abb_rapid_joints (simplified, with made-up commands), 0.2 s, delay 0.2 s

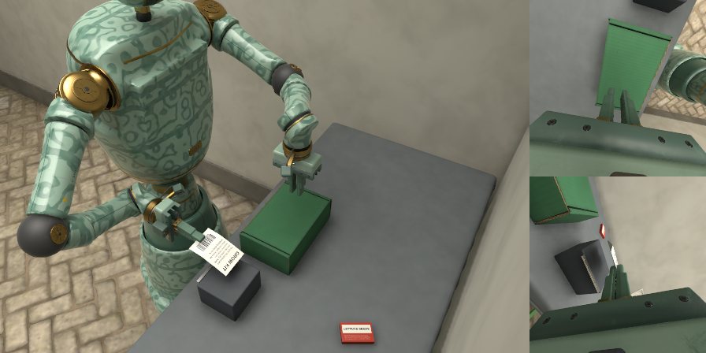R joints 52 60 -122 133 -20 -118 65, 354 -254 925, 99 -3 -14, 14 -1 99, 0. L joints 75 -2 -64 69 108 -132 19, 509 -33 981, 0 0 -100, -100 3 0, 12. Torso joints 353. Base. Camera 855 -723 1744, -39 62 -68, 86 51 -3
T_ROB_R: MoveAbsJ [51.6,59.6,-121.7,133.2,-20.4,-118.2,65.4], v10, fine, tool0;
T_ROB_R: g_MoveTo 0.0;
T_ROB_L: MoveAbsJ [74.5,-2.0,-64.3,69.1,107.7,-132.3,18.7], v10, fine, tool0;
T_ROB_L: g_MoveTo 11.9;
Set_torso [353.3];
Set_base [0.0,0.0,0.0];

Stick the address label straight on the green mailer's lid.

T_ROB_R: MoveAbsJ [48.0,41.2,-111.3,127.7,-8.7,-125.7,58.5], v400, fine, tool0;
T_ROB_L: MoveAbsJ [74.6,-1.9,-64.3,69.3,107.8,-132.4,18.9], v10, fine, tool0;
